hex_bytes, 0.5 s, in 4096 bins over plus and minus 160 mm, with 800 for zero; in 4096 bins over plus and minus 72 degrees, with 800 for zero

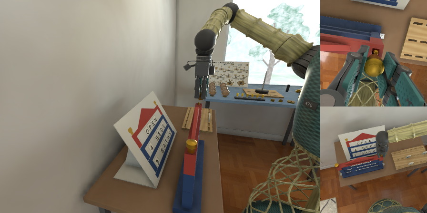R 188 227 683, 1 100 0, 41 -1 91, 27. Camera 515, -1 39 92, 100 2 0

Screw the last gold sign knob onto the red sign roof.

84880B884800800800FFF
